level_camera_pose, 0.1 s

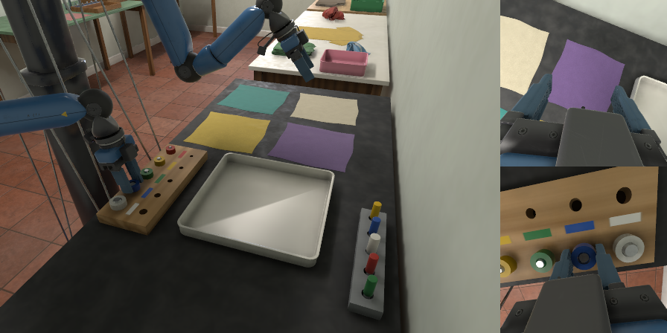R -311 542 688, 20 98 -6, -30 0 -95, 37. L 181 344 1000, 57 82 -8, -14 0 -99, 92. Base. Camera 594, 0 58 82, 100 0 0
R422636422520598494470500405037 L545586500557582492486500401092 B500500500

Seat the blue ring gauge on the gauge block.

R422637422520598494470500405031
